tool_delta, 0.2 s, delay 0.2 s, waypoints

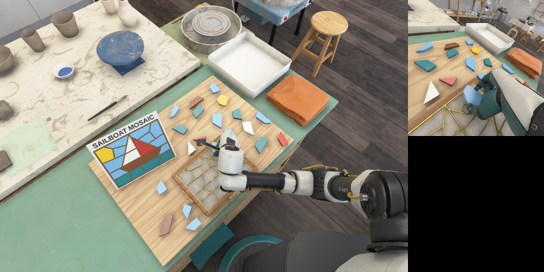R 42 856 425, -28 95 12, 37 -1 93, 20, tips 15 22 124, 14 70 125, 7 45 63, -10 42 56, -22 42 51. Base. Camera 924, -1 87 49, 100 1 0

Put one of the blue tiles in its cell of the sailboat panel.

R482532503491498529485t501515497i502485496m500500500r500500500l501499501 B500500501
